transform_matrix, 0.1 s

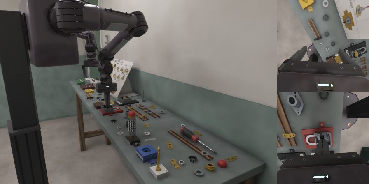R 330 56 61, 0 0 -100, -99 17 0, 2. L 380 364 171, 0 0 -100, 77 -64 1, 110. Base. Camera -156 -923 411, 57 78 -26, 81 -59 -1
right matrix: -0.170 -0.985 0.003 0.330 -0.985 0.170 0.001 0.056 -0.001 -0.003 -1.000 0.061; gripper: 0.002
left matrix: 0.643 0.766 0.004 0.380 0.766 -0.643 -0.004 0.364 -0.001 0.006 -1.000 0.171; gripper: 0.110
base: 0.000 0.000 0.000

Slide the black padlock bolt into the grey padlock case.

right matrix: -0.170 -0.985 0.003 0.330 -0.985 0.170 0.000 0.056 -0.001 -0.003 -1.000 0.058; gripper: 0.000
left matrix: 0.643 0.766 0.004 0.380 0.766 -0.643 -0.003 0.364 0.000 0.006 -1.000 0.171
